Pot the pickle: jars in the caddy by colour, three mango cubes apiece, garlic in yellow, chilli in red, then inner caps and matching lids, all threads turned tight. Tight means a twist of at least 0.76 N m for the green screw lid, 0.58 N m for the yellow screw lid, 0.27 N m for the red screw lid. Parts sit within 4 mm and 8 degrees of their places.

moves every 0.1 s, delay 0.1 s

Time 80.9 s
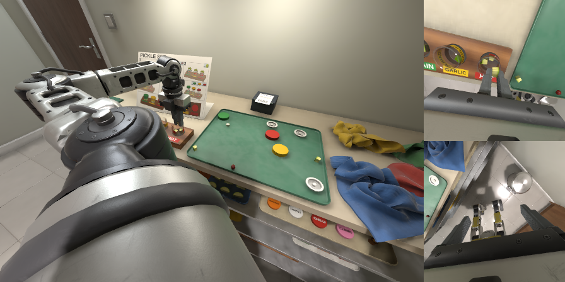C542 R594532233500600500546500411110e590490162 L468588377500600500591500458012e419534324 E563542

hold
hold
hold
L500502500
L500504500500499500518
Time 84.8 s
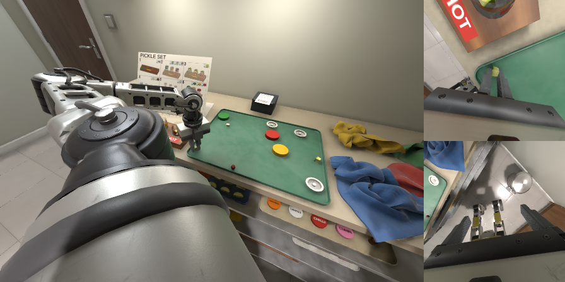C542 R594532233500600500546500411110e590490162 L485605357500600500588500548013e422533328 E563542

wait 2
L500493500
L498484500499502500500
L485475502500509500500e487503484
L470469505500516500500e482504475
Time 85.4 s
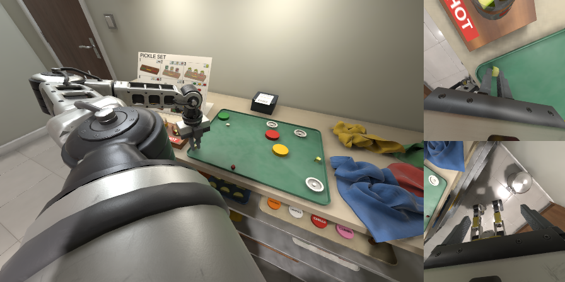C542 R594532233500600500546500411110e590490162 L485602357500600500588500547013e421533327 E563542

L457469511500521500500e480502470
L450473518500525500500e483498472
L448478526500528500500e489498480
L449481532500529500500e494496489
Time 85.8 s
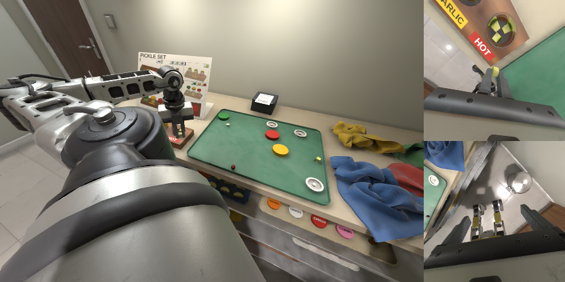C542 R594532233500600500546500411110e590490162 L469589362500600500598500520013e413534315 E563542

L453486538500529500500e501496502
L457492542500528501500e505497510
L466500544500524501500e510497518
L474507540500520501500e513499522
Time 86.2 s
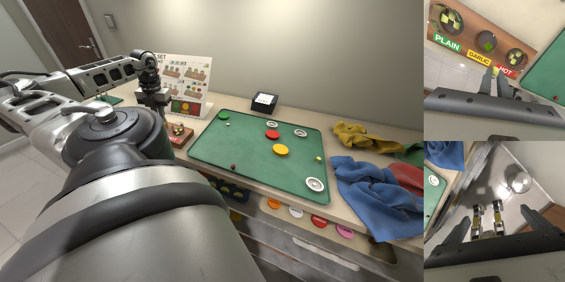C542 R594532233500600500546500411110e590490162 L448583377501600500598499478013e413532314 E563542

L486513527501513501500
L495515512501507501500
L499510504
hold
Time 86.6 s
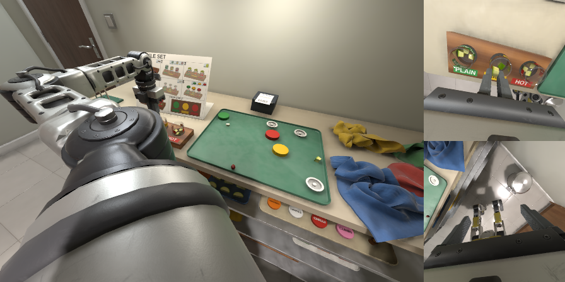C542 R594532233500600500546500411110e590490162 L441587388500600499591500459013e417532321 E563542

hold
hold
hold
L501503500
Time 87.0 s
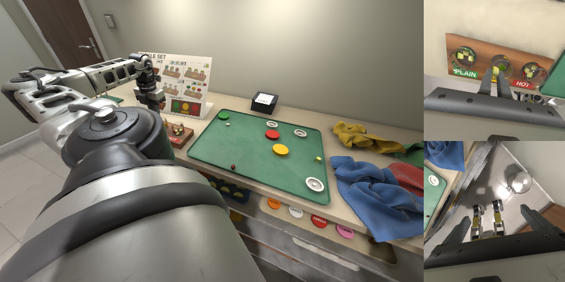C542 R594532233500600500546500411110e590490162 L441588389500600500591500458013e417532321 E563542

L501505500500500500517
L501504500
hold
hold
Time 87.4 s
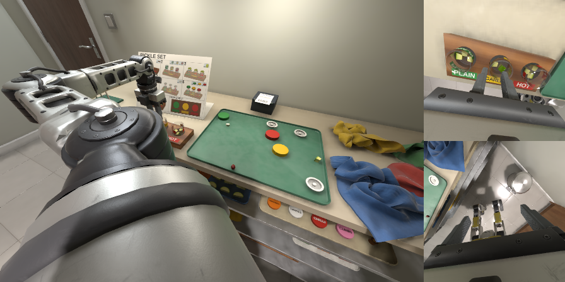C542 R594532233500600500546500411110e590490162 L441590389500600500591500458030e417533321 E563542

L501499500
L503494499
L509489497501502499500
L525488492502504499500
L542490488502506499497e501501501
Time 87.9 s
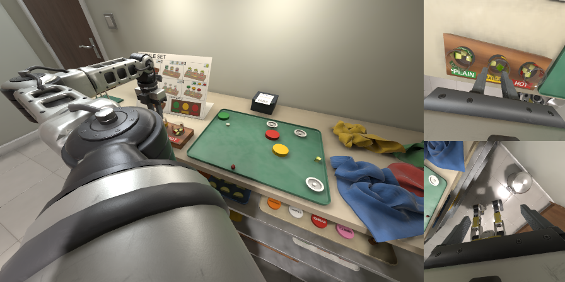C542 R594532233500600500546500411110e590490162 L443587388500600500590500457030e417532321 E563542

L554493485502507499500e505503507
L559496483502508498500e507502510
L560499482503509498500e510499514
L561501482503510498500e515500518
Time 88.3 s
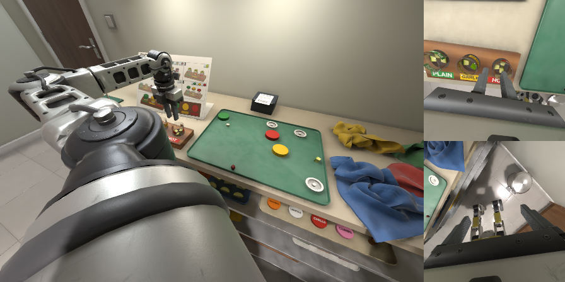C542 R594532233500600500546500411110e590490162 L464584382502600504586500448027e418533323 E563542

L561501483503510497500e518500521
L561502483503510496500e520498522
L560504482502510497500e525497525
L561503482502510497500e530497526
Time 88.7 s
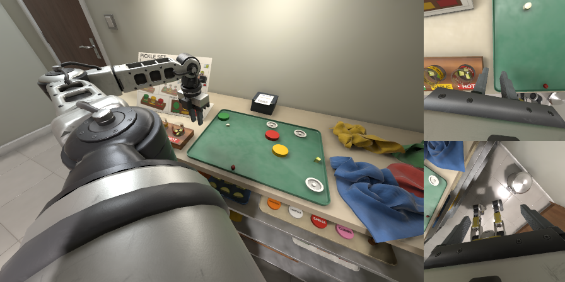C542 R594532233500600500546500411110e590490162 L490585375507599509577500437027e426532332 E563542

L561503482503510497500e534497526
L561504483503510496500e537497525
L561504482503511496500
L561505482503511496500
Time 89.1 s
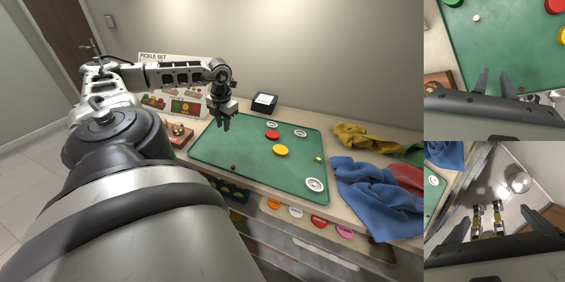C542 R594532233500600500546500411110e590490162 L516586367512599511567500426027e440531343 E563542

L561505482502510496500
L561505483502510496500
L561505483502510496500
L561506482502510496500
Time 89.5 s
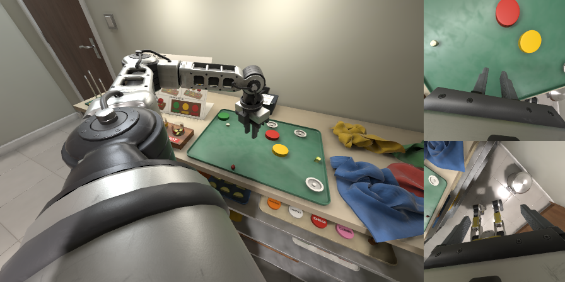C542 R594532233500600500546500411110e590490162 L543589360519597512554500416027e460530352 E563542

L561506482502510496500
L561506482502510496500
L561507482502509496500e554501496
L560508483502509496500e554502491
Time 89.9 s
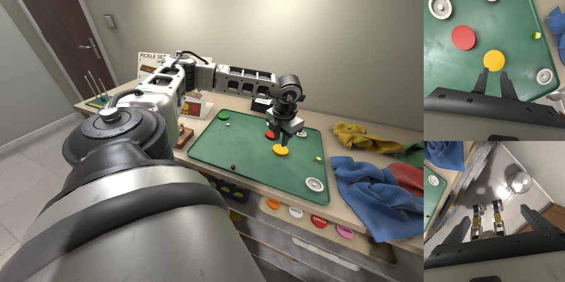C542 R594532233500600500546500411110e590490162 L569591352525596511541500409027e484531354 E563542

L558508484502508496500e550503488
L553509485501507497500
L539508490501505497500
L524506495500504498500
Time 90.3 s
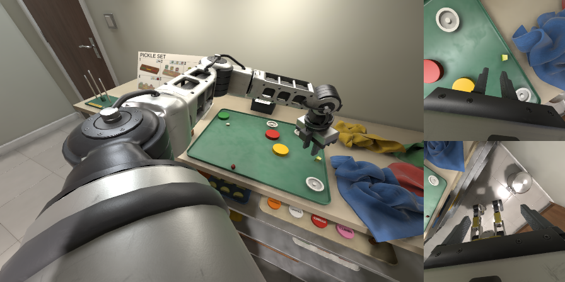C542 R594531233500600500546500411110e590490162 L594595345531595510530500405027e506531349 E563542

L511504499
hold
hold
hold
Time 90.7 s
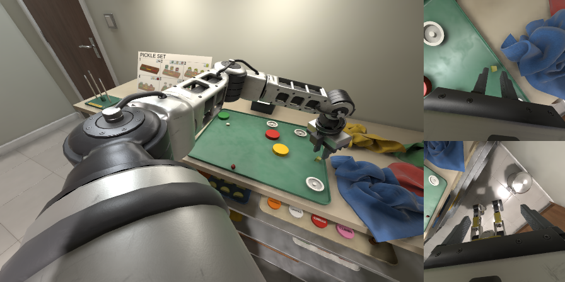C542 R594531233500600500546500411110e590490162 L600596343533594509527500404027e512533346 E563542

hold
hold
L500502500501498500500
L500504500501495500500
L500507500500492500500
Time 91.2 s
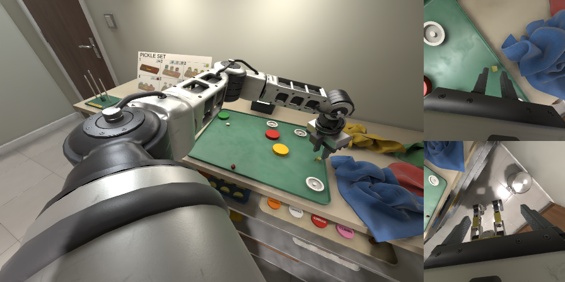C542 R594531233500600500546500411110e590490162 L600597343533594510528500404027e512533347 E563542

L500509500500490500500
L501510501500492500500
L502511501500495500500
L503512501500497500500
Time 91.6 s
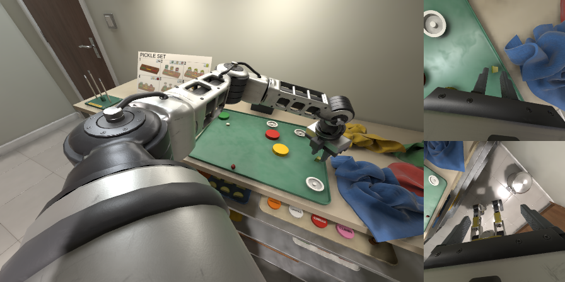C542 R594531233500600500546500411110e590490162 L600600343531594514539500408027e513534346 E563542

L503511501
L501507501
hold
L500500500
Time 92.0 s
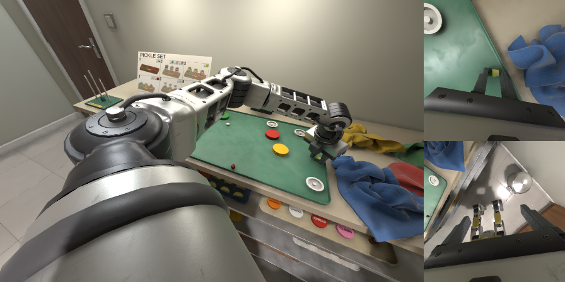C542 R594531233500600500546500411110e590490162 L601604344531594515542500409027e515536345 E563542

hold
L500500500500500500484
hold
hold
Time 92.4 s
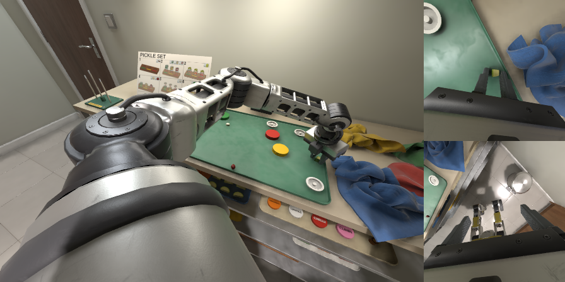C542 R594531233500600500546500411110e590490162 L601604344531594515542500409014e515537345 E563542

L500500500
hold
L500500500500500500497
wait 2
L500493500
L496486501500501500500
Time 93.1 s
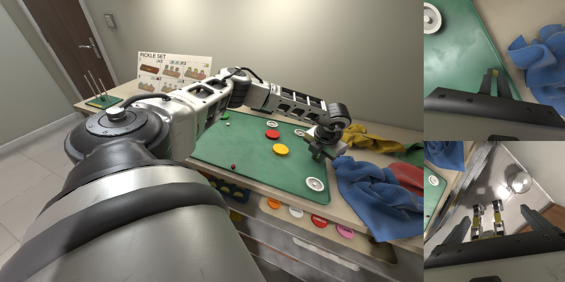C542 R594531233500600500546500411110e590490162 L601604344531594515542500409012e515537345 E563542

L483484505500503500500
L467486510500505500500
L452486516500507500500
L443487519500508500500
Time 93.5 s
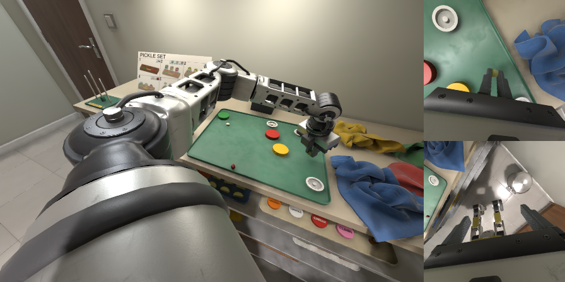C542 R594531233500600500546500411110e590490162 L591598347532594513537501407012e506534349 E563542

L439488520500509500500
L438489520499509500500
L437489520499510500500
L436490520500511501500
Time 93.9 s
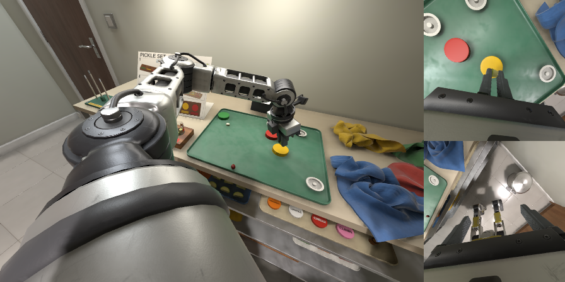C542 R594531233500600500546500411110e590490162 L565593355534594509525500403012e479531354 E563542

L437491520500511501500
L437492520500511500500
L436492520500511500500
L436492520500511501500
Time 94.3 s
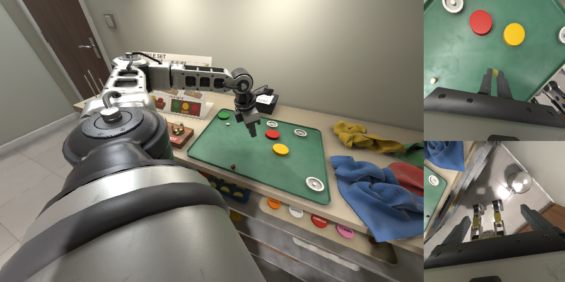C542 R594531233500600500546500411110e590490162 L538589363535594504509501400012e452531349 E563542

L437493520500511501500
Re501500500 L437493520499511501500e461502473
L437493520500511500500e467504473
L437494520500511500500e472503475
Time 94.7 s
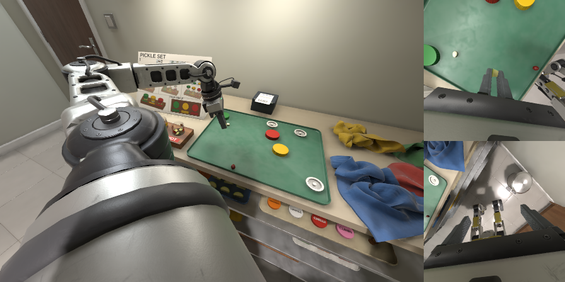C542 R594532233500600500546500411110e590490162 L511586372535594498493500400012e432531338 E563542

L436495520500511501500e479502479
L437495520500511501500e484504482
L437496520500510500500e488503486
L436497520500510500500e492501490
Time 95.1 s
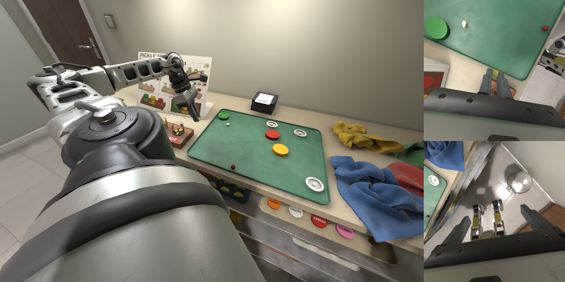C542 R594532233500600500546500411110e590490162 L484584380534594492477500403012e422533328 E563542

L436498520500510501500e496499495
L438500520500509501500
L444504519501508501500
L452507516501507501500
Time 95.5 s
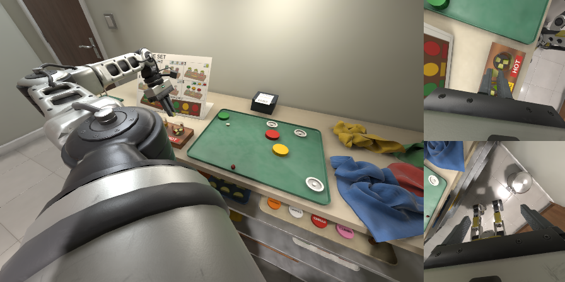C542 R594532233500600500546500411110e590490162 L457583388533594488464500407012e420532325 E563542

L470512510500505501500
L487514505
L497510502e502506502
Le500505499
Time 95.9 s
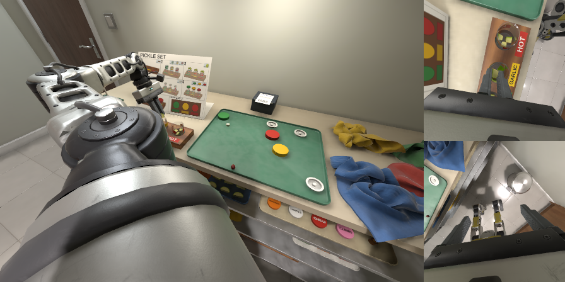C542 R594532233500600500546500411110e590490162 L446588392532594486459500409012e422532328 E563542

hold
hold
hold
L500502500
L500503500500500500518
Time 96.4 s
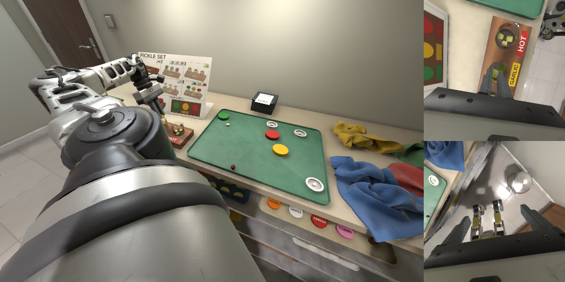C542 R594532233500600500546500411110e590490162 L446588392532594486459500409012e422534328 E563542

hold
hold
hold
L501500500
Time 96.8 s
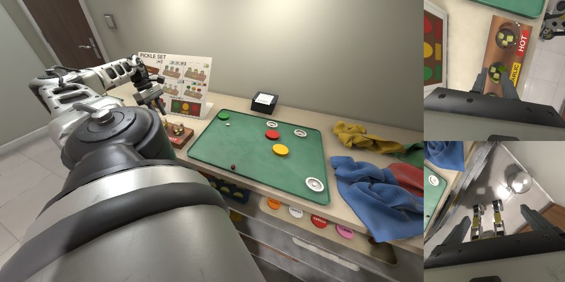C542 R594532233500600500546500411110e590490162 L446589392532594486459500409030e422534328 E563542

L504496500
L510492501501500501500
L524493503502500503500
L539497505502499505503
